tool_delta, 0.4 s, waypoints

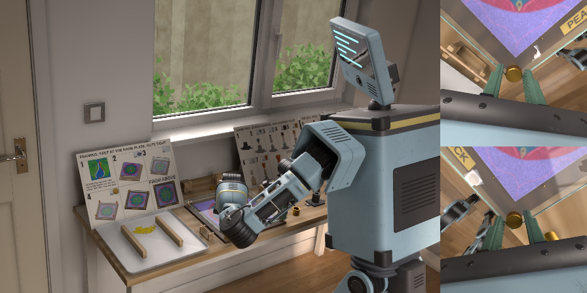R 337 1003 1732, 0 100 0, -19 0 98, 34. L 103 1003 1575, 0 100 0, 93 0 -36, 34. Base. Camera 1051, 3 38 92, 100 -8 0

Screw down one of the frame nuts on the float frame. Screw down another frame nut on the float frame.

R500500500500500535466 L500500500500500535466 B500500500
